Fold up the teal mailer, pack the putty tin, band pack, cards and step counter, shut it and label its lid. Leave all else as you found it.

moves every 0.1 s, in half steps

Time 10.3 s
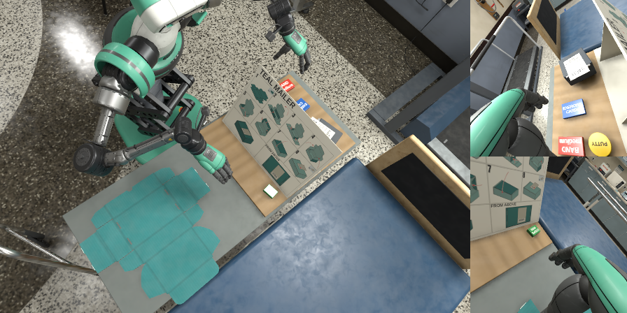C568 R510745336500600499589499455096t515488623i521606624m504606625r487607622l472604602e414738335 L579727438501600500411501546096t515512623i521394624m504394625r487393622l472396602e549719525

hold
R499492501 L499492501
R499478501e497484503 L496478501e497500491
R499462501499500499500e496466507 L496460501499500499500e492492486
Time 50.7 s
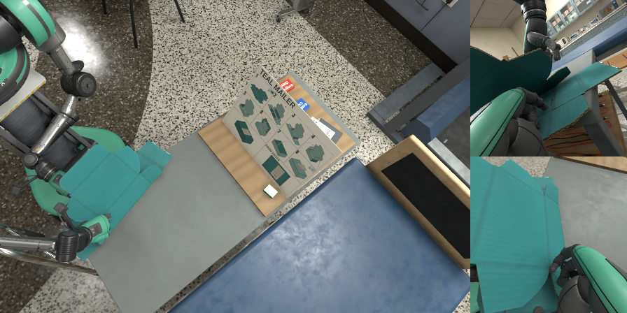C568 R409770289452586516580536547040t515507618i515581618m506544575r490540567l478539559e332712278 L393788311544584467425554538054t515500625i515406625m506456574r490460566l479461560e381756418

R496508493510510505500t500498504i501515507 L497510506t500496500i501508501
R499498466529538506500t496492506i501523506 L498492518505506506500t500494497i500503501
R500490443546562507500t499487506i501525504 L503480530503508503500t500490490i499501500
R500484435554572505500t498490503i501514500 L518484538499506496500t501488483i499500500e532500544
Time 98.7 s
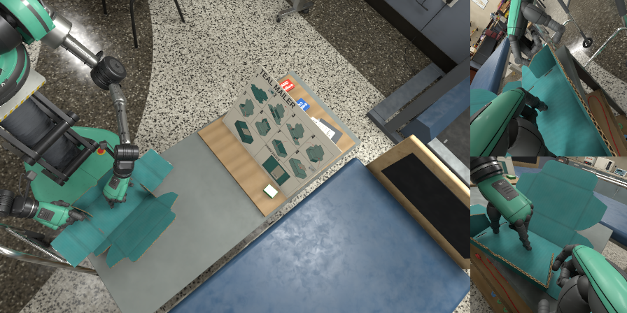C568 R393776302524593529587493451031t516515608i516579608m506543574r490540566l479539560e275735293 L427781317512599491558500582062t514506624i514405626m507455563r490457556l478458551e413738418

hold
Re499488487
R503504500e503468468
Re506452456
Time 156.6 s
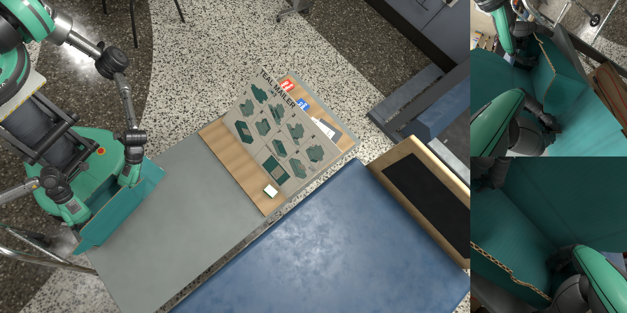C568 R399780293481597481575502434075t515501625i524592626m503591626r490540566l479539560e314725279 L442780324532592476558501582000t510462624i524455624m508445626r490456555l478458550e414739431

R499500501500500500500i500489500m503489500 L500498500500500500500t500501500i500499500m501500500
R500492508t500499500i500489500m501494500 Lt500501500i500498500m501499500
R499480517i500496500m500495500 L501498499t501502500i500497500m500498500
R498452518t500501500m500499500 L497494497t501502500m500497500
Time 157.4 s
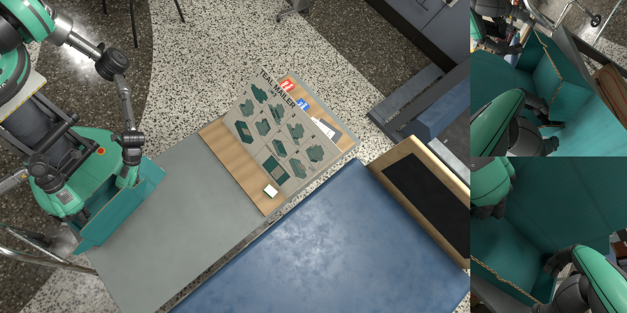C568 R399761297482597481576501435048t515512625i523576625m506575624r490540564l479539558e316721277 L440778321532592476558501582023t513473624i526437626m508433625r490459559l478459552e414739429

R518484505499432499500t500501499 L492490488t502518500i499480500m499484500r500500504l501501506
R521500505500418497500t500502499 L495492494i499484500m500487500r500499504l500501504
R522502504499414496500t500505500 L497490497t500506500r500500502l500501504
R521504502499412496500t500509499i499496499m500496499l500500499 L500462500m500497500r500500502l500500502
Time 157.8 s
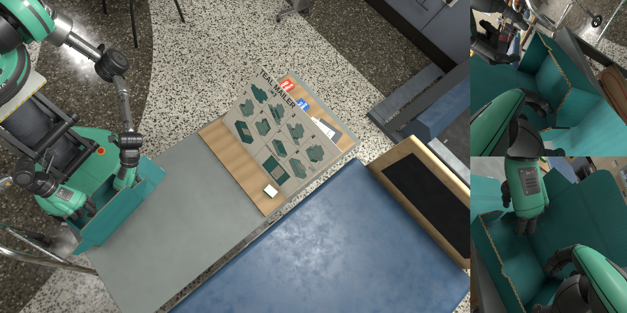C568 R403759298496596473599500484052t515512624i524579626m506579626r490540566l478539560e307715273 L439776320532592476558501582058t515490624i524418625m507417625r490459564l478461558e414739428

R521504502500412494500t500503500i500500499m500500499l501500500 L500428500
R523504501500412494500i500501500m500501500e478466488 L501410499r500500501
R524508500500414494500 L504418504501498504500
R523522498500422494500 L517458536506488522500
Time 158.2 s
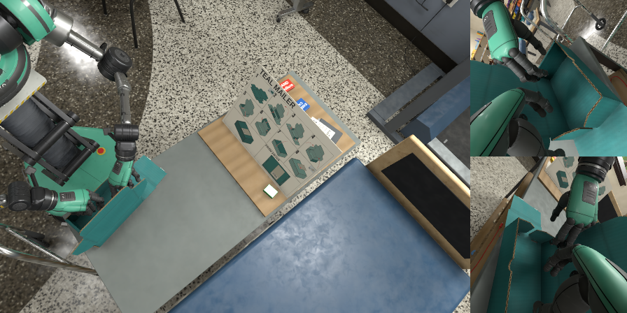C568 R409759299515596476588498547049t515515624i524579625m506579625r490540566l479539560e302708270 L439759320531592476557501582059t514490624i524417625m507416625r490459566l478461559e418734427

R520540498500434494500 L529500568511478542500
R511570501500460497500 L536522584512474552500
R504590502 L537524585512474554500
R500578500 L536526584513474553500
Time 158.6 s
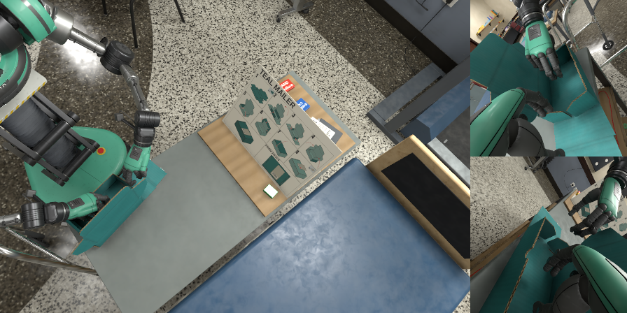C568 R412773299523596482569497572049t515515624i524579625m506579625r490540566l479539560e305713272 L445762336501599487540512591059t514490624i524417625m507416625r490459566l478461559e418735435

R500552500 L530532581510478547500
R500538500 L508548568496502525500
R499534501 L488562552483522502500
R497524500 L485544528485520495500
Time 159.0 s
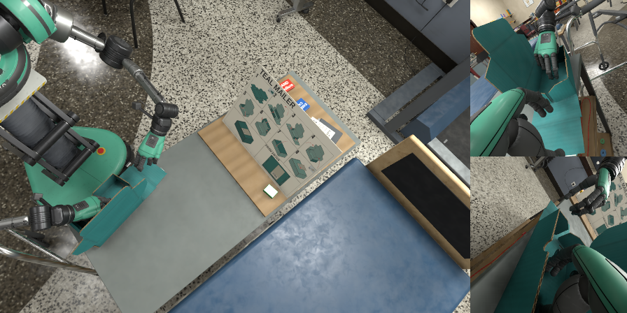C568 R412780299524595482570496572050t515513624i523578625m506579625r490540566l479539560e306716273 L446771351482597485536521591059t514490624i524417625m507416625r490459566l478461559e415737443

R496524498t500502500 L494520508494508497500
hold
hold
R497524497t502503501i502502501
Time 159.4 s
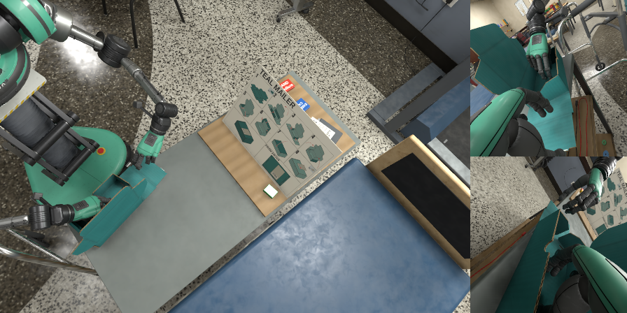C568 R412780299524595482570496571050t514513624i523578625m506579625r490540566l479539560e306716273 L445774352482597483540523589059t514490624i524417625m507416625r490459566l478461559e414738444

L503500497
Rt502504501 L504500496
Ri502503500 L506502495
hold
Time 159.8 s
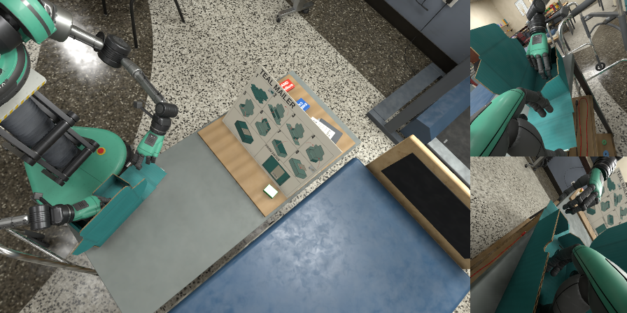C568 R412780299524595482570496571050t514514625i523578625m506579625r490540566l479539560e306716273 L446773352482597483540523589059t514490624i524417625m507416625r490459566l478461559e414738444

Rt502504500i502503500
hold
Rt502504500
L499512501496506498500
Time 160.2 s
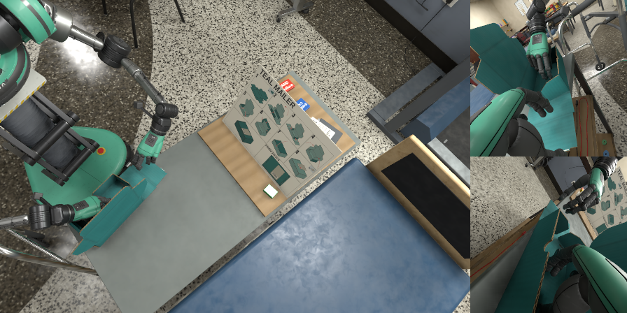C568 R412780299524595481570496571050t515514624i524578625m506579625r490540566l479539560e306716273 L446774352483597483540523589059t514490624i524417625m507416625r490459566l478461559e414738443

Ri502503501 L491534508488518492500
Rt502504500 L487546509483522491500
L490542501
L492528488499504499500
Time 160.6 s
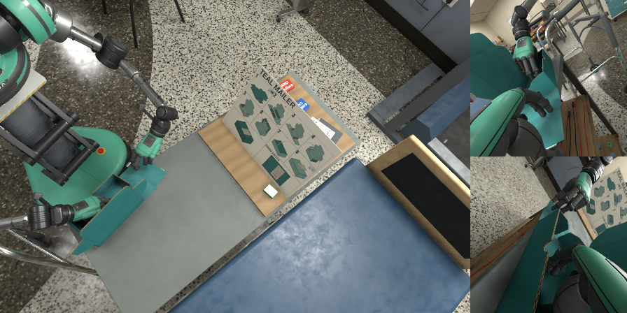C568 R412780299524595481570496571050t515514624i524578625m506579625r490540566l479539560e306716273 L443782353485596477551528581059t514490624i524417625m507416625r490459566l478461559e411741444

Rt502505500 L487514480
L484504474
R497526500 L481502474501500499500t501500500
L487492480494500503500
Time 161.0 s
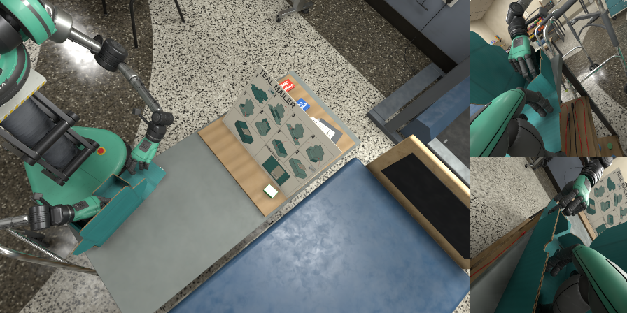C568 R412780299524595481570496571050t515514624i524578625m506579625r490540566l479539560e306716273 L440783349486596477552527581064t516496624i524417625m507416625r490459566l478461559e411742442

Ri501504500 L499474493480500513500t500495500m499500500
Rt502506500 L506460500468500521500t499492501
L506452500466500522500t499491501
L500448494472500520500t499492501
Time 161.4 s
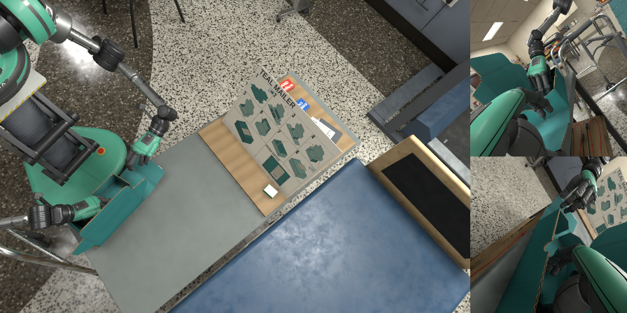C568 R412780299524595481570496571050t515514624i523579625m506579625r490540566l479539560e306716273 L439773348474587458546550573060t516492625i524417625m506416625r490459566l478461559e409743443

L495442486477500516500
Rt503506500 L490438477480500513500t498495500
Ri502504501 L486438467484500512500t498496500
L482442459490500509500e505496485
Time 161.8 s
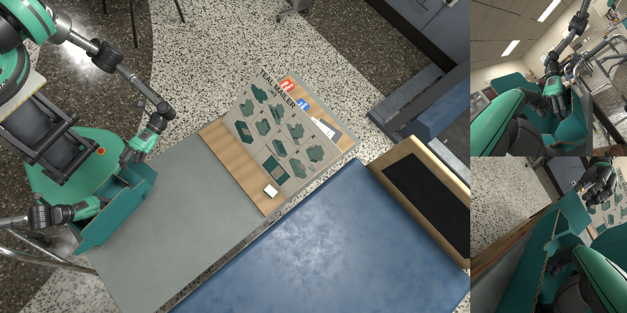C568 R412780299524595481570496571049t515515624i524579625m506579625r490540566l479539560e306716273 L436760343466578446541563566057t515489625i524417625m506416625r490459566l478461559e407745441

L478448452
L474458448501500499500t499498499
L467468443509500495500
L470474446517500490500t499499499
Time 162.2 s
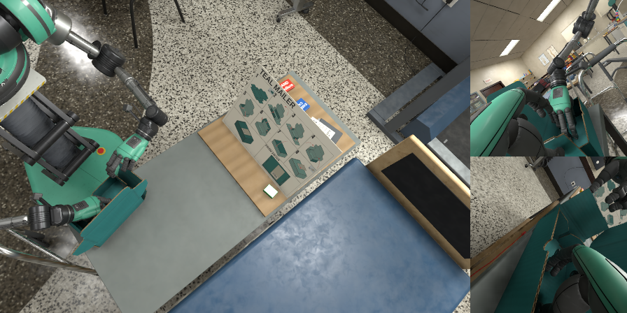C568 R412780299524595481570496571049t515515624i524579625m506579625r490540566l479539560e306716273 L429751332468580450543560568057t514488624i524417625m506416625r490459566l478461559e409743437

L476476459523500484500t499500500
L494476484534502478500
L516472518550502468500
L532474538549482477500t501500500
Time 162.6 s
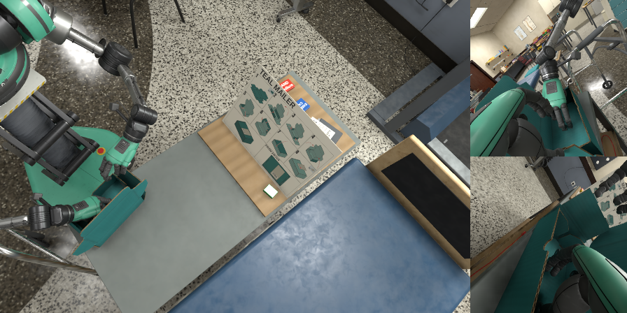C568 R412780299524595481570496571049t515515624i524579626m506579625r490540566l479539560e306716273 L430746333485596475551529581058t514489624i524417625m506416625r490459566l478461559e417735433

L532490541527446500500
Ri501503500 L526506538506420516500t501501500
L524510535498410521500
L522510534496410522500
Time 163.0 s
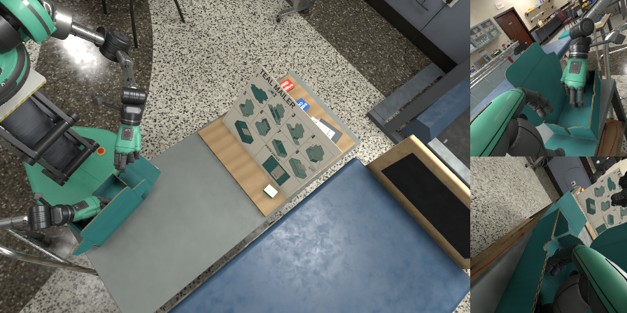C568 R412780299524595481570496571049t515515624i524579625m506579625r490540566l479539560e306716273 L435746341489596473494526596058t515489624i524416625m506416625r490459566l478461559e415736448

L521512532496410522500
L522518536496410525500e447530546
L528526545494410527500e436540534
L533542554492422526500t500501500
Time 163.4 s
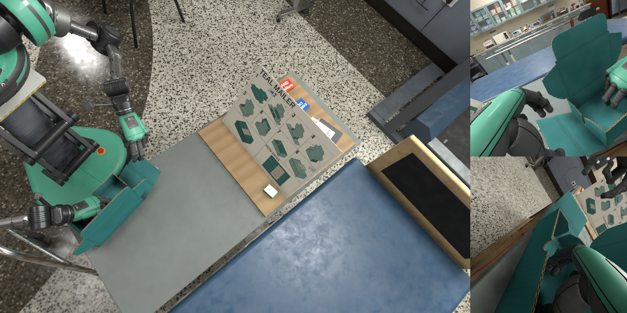C568 R412780299524595481570496571049t515515624i524579625m506579625r490540566l479539560e306716273 L440750350492592462433523571058t515489624i524416625m506416625r490459566l478461559e404742460

L538564566488446522500
L533566560488470516500
L518540532495488510500
hold
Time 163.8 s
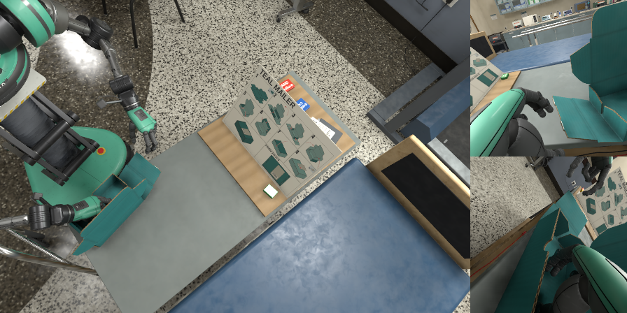C568 R412780299524595481570496571049t515515624i524579625m506579625r490540566l479539560e306716273 L445759359491589455419520555059t515490624i524417625m506416625r490459566l478461559e393744469

L503504497
hold
Rt503506500 L503514497497498503500t500505500i500495500m501495500
R499528501i501502501 L502538496490494507500t500508500i500492500m501492500
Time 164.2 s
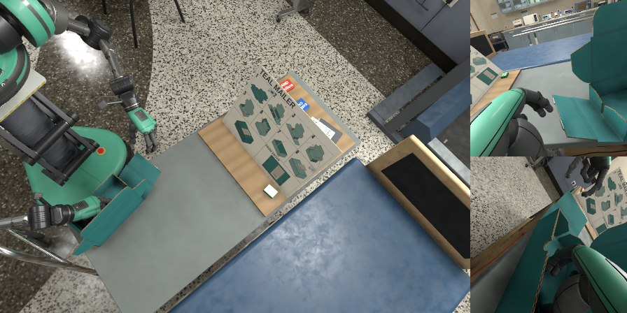C568 R412780299524595481570496571049t515515624i524579625m506579625r490540566l479539560e306716273 L445761359491588453418520554064t514492624i524414625m506413625r490459566l478461559e392744469

R499530501 L496556490487492509500
L485554478485492508500m500496500
Ri502503501 L475536463487492501500
L467514454492494494500
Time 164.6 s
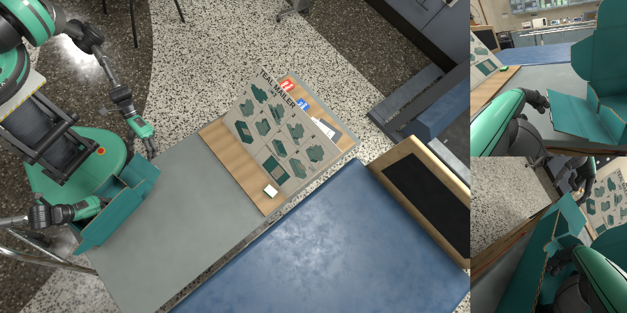C568 R412780299524595481570496572050t515513625i523577625m506579625r490540566l479539560e306716273 L441769355492582443414523546076t514498624i522405625m506408625r490459566l478461559e383749466

Rt504508499 L452506444495494488500
Ri502505501 L455494444495486477500
L453494448497478473500
L456494448499472472500m501502500e388526424
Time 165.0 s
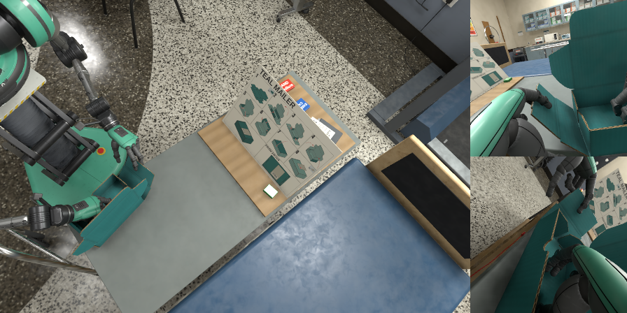C568 R412780299525595482570495572050t515514624i524578626m506579625r490540566l479539560e306716273 L432768344512580441414539534075t515498624i524408625m506407625r490459566l478461559e366757454

Rt504508500 L462494446501472472500i499502500e405512425
Rt504508500i502505500 L465494443506470473500i499500500e426504424
L470496446505480479500m501501500e467502446
L485498460506504489500e532506490
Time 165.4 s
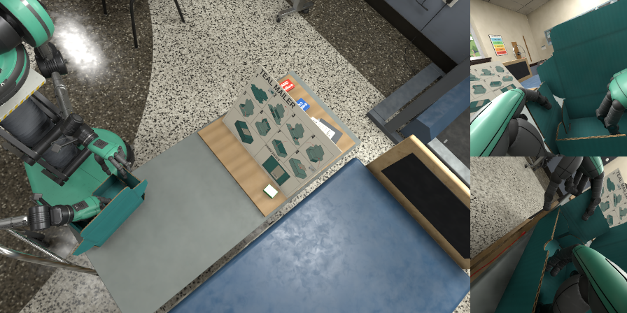C568 R412780299525595482570496572049t515515624i524579625m506579625r490540566l479539560e306716273 L425767333535577447418552522075t515498624i524408625m506408625r490459566l478461559e351759440

R499530501t504508500 L497502473509522495500e578506521
L502504479513526496500m501501501e588502526
L501504480519522494500e570498512
L499502482522518491500m502499501
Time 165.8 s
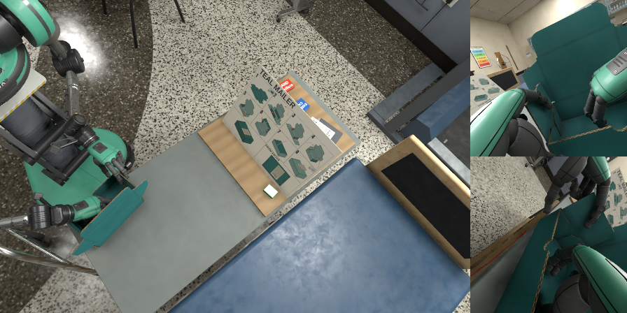C568 R412780299524595481570496571050t515515624i524579625m506579625r490540566l479539560e306716273 L424767330532581451425553539074t515498624i524409625m504409625r490459566l478461559e365760443

L497504484520514492500i500499500
Lm504499501
Ri502504501 Lm506499501
Lm507499501
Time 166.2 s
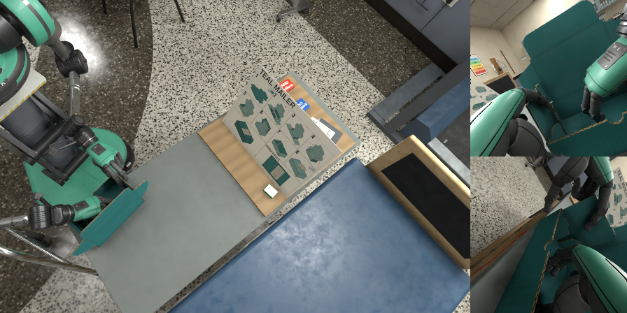C568 R412780299525595481570496571050t515514624i523579625m506579625r490540566l479539560e306716273 L424767330534583455428553545075t515498624i524408625m502409625r490459566l478461559e369759443

Li499499500
Lm508499500
Ri503504500
Rt504509500 Lm509499500
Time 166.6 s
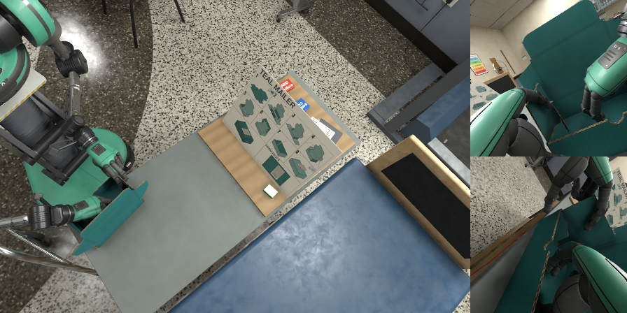C568 R412780299525595481570496571050t515514624i523579625m506579625r490540566l479539560e306716273 L424767330534583456428553544075t515498624i524408626m503408625r490459566l478461559e369759443

hold
hold
Li498500500m509499500
hold
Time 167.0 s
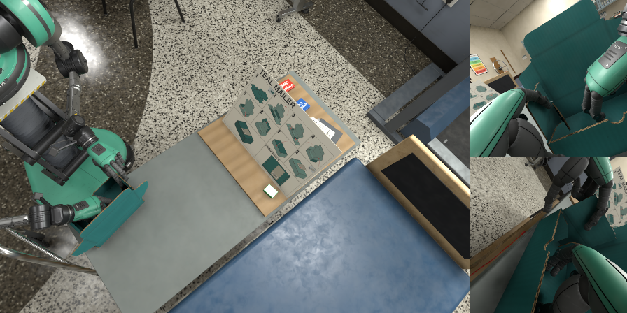C568 R412780298524595481570497571050t515515625i524579625m506579625r490540566l479539560e306716273 L424767330534583456428553544075t515498624i524408626m504408625r490459566l478461559e369759442

hold
Ri503503501 Lm510499501
hold
Rt504509499 L500500494499502501500m511499500e511500503
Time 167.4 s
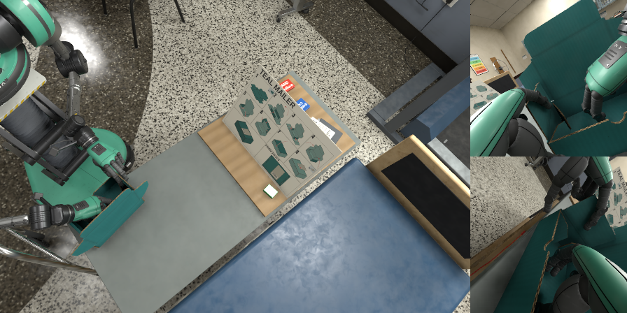C568 R413780298524595481570496571050t515514625i524579626m506579625r490540566l479539560e306716273 L425767330534583456427553544075t515498624i524408626m505408626r490459566l478461559e369759442

L506496503499492499500i499501500m511499500e503500503
R496530501 L509478513497492500500e505498509
Ri503503500 L516452523494504505500
Ri502502500 L527436535494514511500
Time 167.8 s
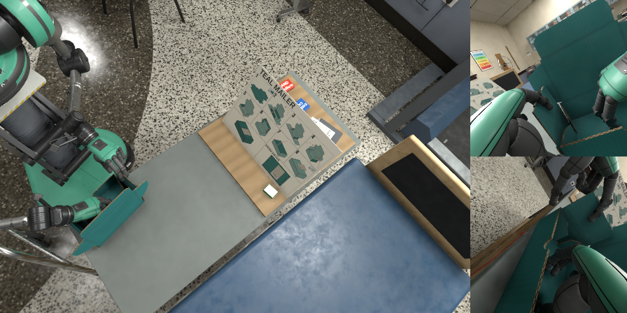C568 R412780298525595481570496571049t516516624i525581626m506579625r490540566l479539560e306716273 L427761334533583455425552541073t515498624i525411626m511410626r490459566l478461559e370759444

L536440546495516515500i497497499m504497499
Rt503507500i501500500 L544460552495516518500m503497499
L548484556493514522500i497496499m501496499
Rt503507500i501500501 L550510558494512527500i499499500m496500500
